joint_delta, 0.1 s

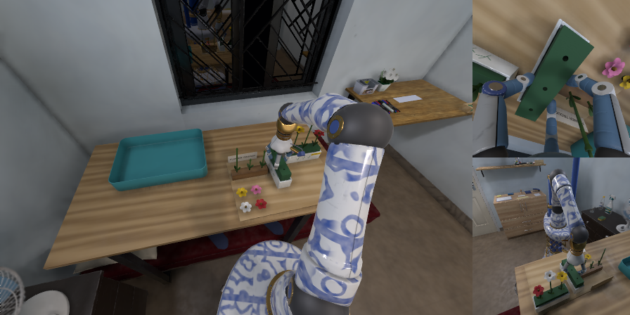R joints 12 36 20 92 -14 54 -96, 561 22 95, 0 0 -100, -33 95 0, 53, tips 0 -38 147, 28 17 146, -28 17 146. Torso joints 475. Base. Camera 18 158 717, 66 6 -75, 9 -100 0

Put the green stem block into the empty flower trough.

R499505499502498493501485t500510498i499493499m501494499 B500500500
